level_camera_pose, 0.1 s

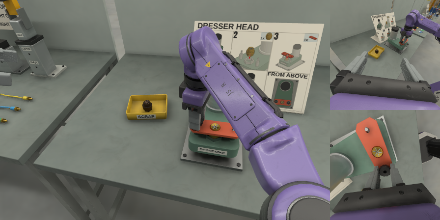R 61 409 406, 0 100 0, -44 0 -90, 31. L -377 220 421, 85 38 35, 36 5 -93, 94. Base. Camera 1391, -5 67 74, 100 7 0
R515602351500600500456500410031 L406555355585538535536505407094 B500500500

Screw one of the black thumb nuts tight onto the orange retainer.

R515602352500600500449500414000
